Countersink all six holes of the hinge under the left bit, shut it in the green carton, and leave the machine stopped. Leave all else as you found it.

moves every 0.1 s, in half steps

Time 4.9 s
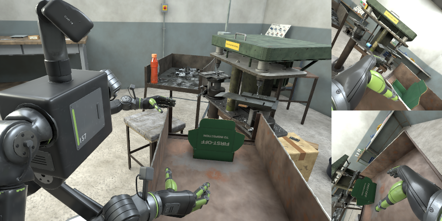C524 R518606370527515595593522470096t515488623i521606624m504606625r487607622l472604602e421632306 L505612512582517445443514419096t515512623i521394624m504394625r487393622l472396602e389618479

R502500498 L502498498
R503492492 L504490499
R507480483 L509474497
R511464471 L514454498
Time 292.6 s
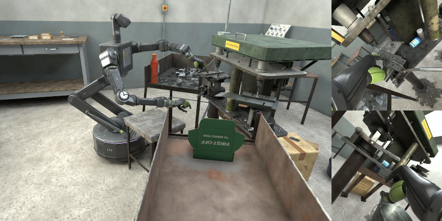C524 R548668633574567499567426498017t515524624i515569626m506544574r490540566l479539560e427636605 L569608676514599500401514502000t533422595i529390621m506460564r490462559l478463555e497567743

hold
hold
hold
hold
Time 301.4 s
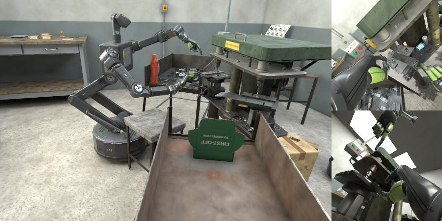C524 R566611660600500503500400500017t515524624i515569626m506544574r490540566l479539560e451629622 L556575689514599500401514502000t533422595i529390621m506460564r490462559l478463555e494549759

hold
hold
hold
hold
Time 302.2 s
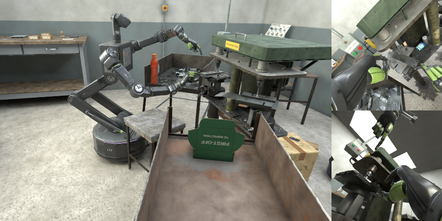C524 R566611660600500503500400500017t515524624i515569626m506544574r490540566l479539560e451629622 L556575689514599500401514502000t533422595i529390621m506460564r490462559l478463555e494549759

hold
hold
hold
hold
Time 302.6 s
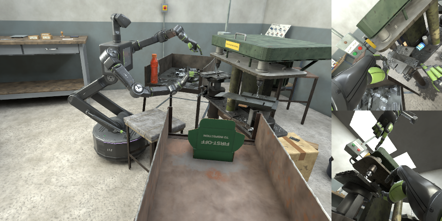C524 R566611660600500503500400500017t515524624i515569626m506544574r490540566l479539560e451629622 L556575689514599500401514502000t533422595i529390621m506460564r490462559l478463555e494549759

hold
hold
hold
hold
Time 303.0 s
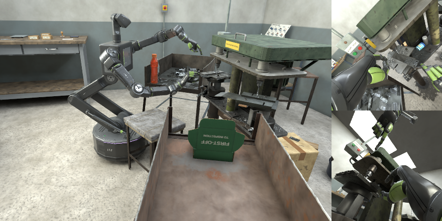C524 R566611660600500503500400500017t515524624i515569626m506544574r490540566l479539560e451629622 L556575689514599500401514502000t533422595i529390621m506460564r490462559l478463555e494549759

hold
hold
hold
hold
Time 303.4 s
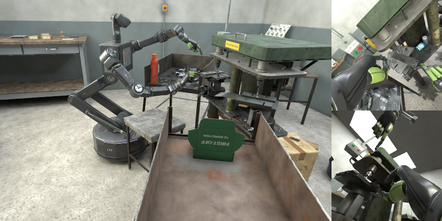C524 R566611660600500503500400500017t515524624i515569626m506544574r490540566l479539560e451629622 L556575689514599500401514502000t533422595i529390621m506460564r490462559l478463555e494549759

R500498500
R512496502
R521496506
R521496506
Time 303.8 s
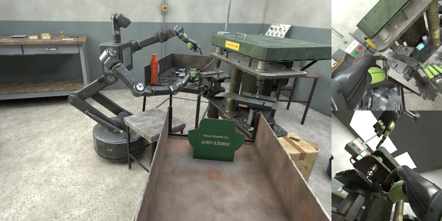C524 R569611660600500503500400500017t515524624i515569626m506544574r490540566l479539560e453628624 L556575689514599500401514502000t533422595i529390621m506460564r490462559l478463555e494549759

R518496503
R516496503
R514496500t500504500i500494500
R514498500
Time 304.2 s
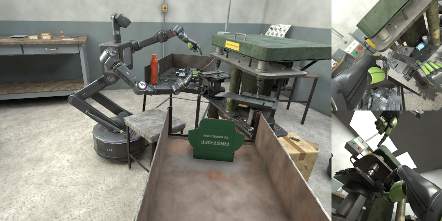C524 R573611661600500503500400500014t515526624i515566626m506544574r490540566l479539560e456625627 L556575689514599500401514502000t533422595i529390621m506460564r490462559l478463555e494549759

R512498500t500504500i500494499
R506498501t500504500i501493499
R500498500t500504500i501494500
hold
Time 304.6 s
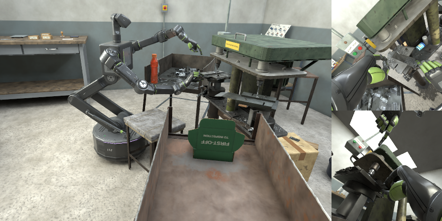C524 R574611661600500503500400500005t515531624i516558625m506544574r490540566l479539560e458624629 L556575689514599500401514502000t533422595i529390621m506460564r490462559l478463555e494549759

Rt500504500i500496500
Ri500495500
Rt499504500i500495500
Rt500504500i501495500
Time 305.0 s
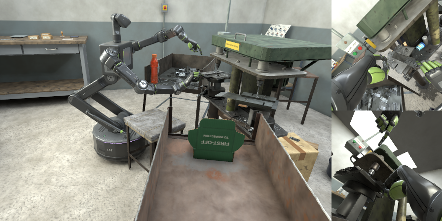C524 R574611661600500503500400500000t515535624i516554626m506544574r490540566l479539560e458624628 L556575689514599500401514502000t533422595i529390621m506460564r490462559l478463555e494549759

Rt500504500
Rt500504500
Rt500504500
Rt500507498i501490497
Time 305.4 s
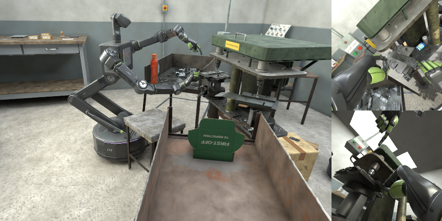C524 R574611661600500503500400500000t515538625i517552626m506544574r490540566l479539560e458624628 L556575689514599500401514502000t533422595i529390621m506460564r490462559l478463555e494549759

Rt503523490i505474488m500500497r500501498l500501498
Rt505536479i509461475r500500497l501500497
Rt506539476i510459471m500500497l501500497
R498498500t506539476i510459470m500500497r500500497l501500497
